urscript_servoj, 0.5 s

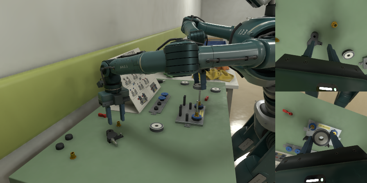R joints 103 6 -95 113 -72 84 75, 265 34 999, -12 -8 -99, -51 86 0, 56. L joints 93 42 -106 71 97 -79 -12, 559 305 918, -2 1 -100, -64 -77 0, 43. Torso joints 404. Base. Camera 213 946 1290, 34 -88 -34, -94 -35 -4
servoj([1.7933, 0.1052, -1.6629, 1.9773, -1.2529, 1.4629, 1.3006]) # right
rq_move(124) # right
servoj([1.6308, 0.7289, -1.8565, 1.2327, 1.6962, -1.3795, -0.2118]) # left
rq_move(156) # left
set_torso([0.404])
set_base([0.000, 0.000, 0.0000])

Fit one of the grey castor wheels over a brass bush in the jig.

servoj([1.7513, -0.1252, -1.6859, 1.7350, -1.2786, 1.4445, 1.2869]) # right
rq_move(147) # right
servoj([1.5834, 0.6691, -1.8503, 1.0577, 1.7112, -1.3425, -0.3496]) # left
